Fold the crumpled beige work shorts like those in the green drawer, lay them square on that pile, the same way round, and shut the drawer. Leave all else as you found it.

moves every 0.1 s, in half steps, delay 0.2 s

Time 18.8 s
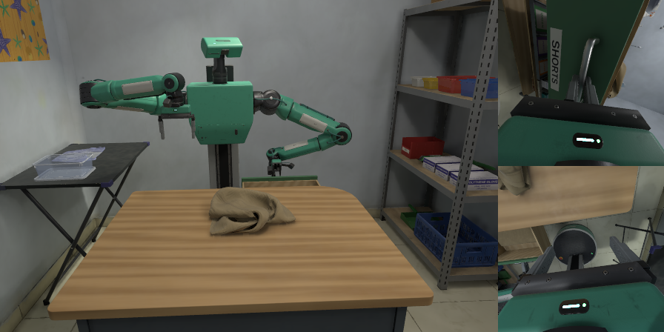C518 R428578585500600500400500494110e339536610 L534655645503540408501408460012e617599680

L497502523e498504514
L496502531e499506522
L496502537e499506522
L495502539e498508518
L495502539
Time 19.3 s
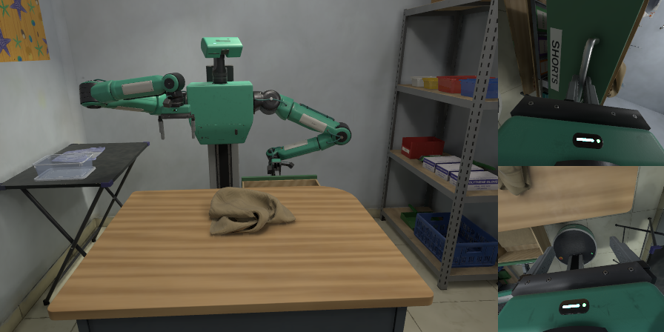C518 R428578585500600500400500494110e339536610 L534655649503540408501408460012e617600683

L495502539
L495502539e498506518
L496502533e499502522
L495502527e498502520
L496502519
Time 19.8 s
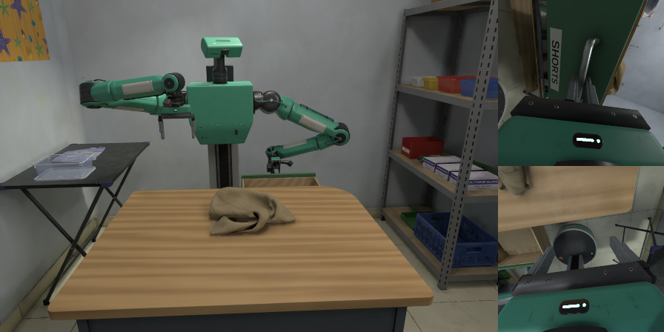C518 R428578585500600500400500494110e339536610 L534655656503539408501408461012e617601688

hold
hold
L496502515
L496502521
L495502527
L496502531
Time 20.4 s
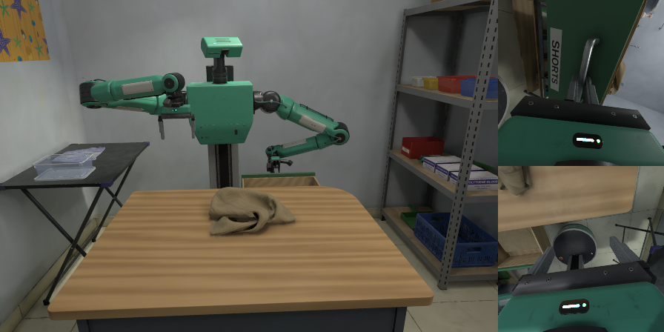C518 R428578585500600500400500494110e339536610 L534655658503540408501408460012e617602689

L494504533
L494504533e496506519
L494504535e497504523
L494504533e498504520
L495504529
